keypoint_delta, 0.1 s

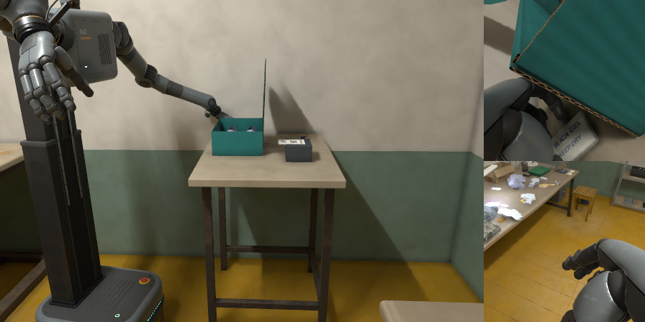R -305 104 702, 48 87 10, 2 11 -99, 96, tips 17 -13 122, 29 106 123, 6 107 125, -18 107 121. L -80 513 2044, 3 98 20, -100 3 -1, 33, tips 17 -13 110, 27 -80 112, 6 -44 75, -13 -40 67. Base. Camera 1318, 0 31 95, 100 1 0

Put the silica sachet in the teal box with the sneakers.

R501500500t500500500i500500500m500500500r500500500 L500502500504500501495500500t500495497i500505497m500500500r500500500
